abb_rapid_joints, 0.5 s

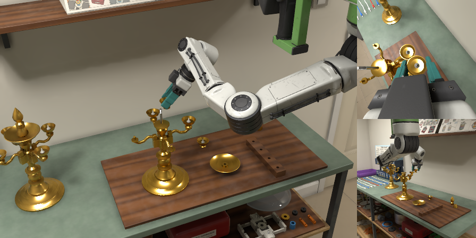R joints -88 69 76 95 -35 -90 -65, 758 449 286, 23 57 -79, 93 -38 0, 48. Torso joints 597. Base. Camera -475 847 1035, 79 -28 -54, -36 -93 -4
MoveAbsJ [-88.5,69.4,75.9,95.4,-34.9,-89.9,-64.8], vmax, fine, tool0;
g_MoveTo 48.1;
Set_torso [597.0];
Set_base [0.0,0.0,0.0];

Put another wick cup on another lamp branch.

MoveAbsJ [-104.3,69.8,72.5,81.7,-64.3,-65.3,-4.3], vmax, fine, tool0;
g_MoveTo 38.4;
